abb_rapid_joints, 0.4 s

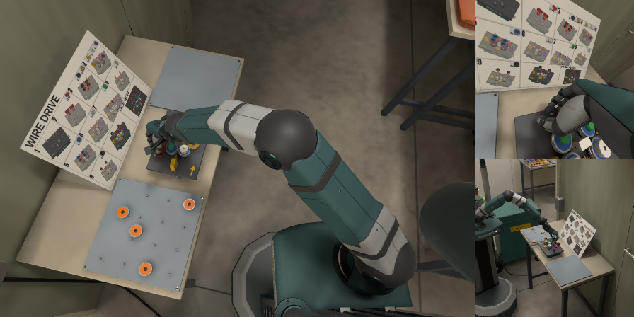R joints -54 50 89 8 27, 424 543 951, -23 15 -96, 84 53 -12, 25, tips 29 27 123, 24 68 126, 4 66 124. Torso joints 728. Base. Camera 12 329 1827, 39 -5 -92, -1 -100 5
MoveAbsJ [-53.6,49.8,88.9,8.4,26.8], vmax, fine, tool0;
g_MoveTo 24.7;
Set_thumb [29.0,27.0,122.9];
Set_index [23.6,67.6,126.1];
Set_middle [4.2,65.7,124.2];
Set_torso [728.5];
Set_base [0.0,0.0,0.0];

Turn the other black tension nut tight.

MoveAbsJ [-53.7,49.5,89.1,8.4,26.8], vmax, fine, tool0;
g_MoveTo 42.7;
Set_thumb [13.7,17.8,124.8];
Set_index [24.1,74.8,125.4];
Set_middle [6.4,74.9,125.3];
